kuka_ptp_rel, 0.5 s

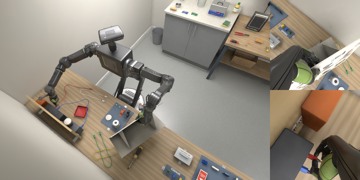R joints 72 41 -79 60 70 -74 115, 621 -322 64, 19 52 -83, 4 -85 -53, 1, tips 16 35 106, 19 57 107, 6 45 62, -10 44 56, -22 42 51. L joints 4 96 27 86 -79 93 -105, 412 502 405, 22 -66 -72, -49 -71 50, 0, tips 16 -41 122, 27 -54 123, 6 -54 122, -10 -44 56, -22 -42 51. Torso joints 438. Base. Camera 691 735 1364, -41 -33 -85, -56 83 -5

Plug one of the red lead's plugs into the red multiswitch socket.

R: PTP_REL {A1 0.07, A2 -0.36, A3 0.05, A4 -0.71, A5 0.04, A6 0.03, A7 -0.37}
R: GRIP(0.0)
R: SET_thumb({thumb_x 3.2, thumb_y 12.7, thumb_z -13.4})
R: SET_index({index_x 3.0, index_y -8.8, index_z -12.7})
L: PTP_REL {A1 -0.13, A2 0.09, A3 -0.04, A4 -0.08, A5 0.09, A6 -0.13, A7 -0.06}
L: SET_index({index_x 0.0, index_y -1.3, index_z 0.1})
